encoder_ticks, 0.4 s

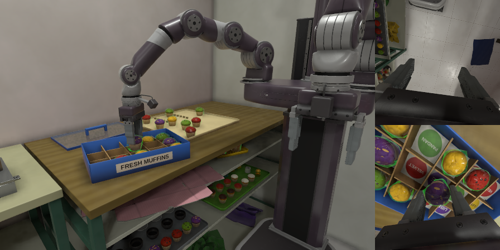R joints 24 63 2 68 0 47 37, 539 -398 83, 0 0 -100, 87 49 0, 52. L joints -2 35 4 105 0 36 2, 466 175 172, 0 0 -100, 0 100 0, 94. Torso joints 741. Base. Camera 967 282 358, -69 -67 -28, -69 72 -2
2316,2770,2072,2821,2047,2578,2470,52,2026,2444,2098,3242,2047,2456,2070,94,741,0,0,2048

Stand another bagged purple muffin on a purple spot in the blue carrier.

2316,2806,2083,2802,2048,2548,2470,49,2026,2444,2099,3242,2047,2455,2071,94,741,0,0,2048
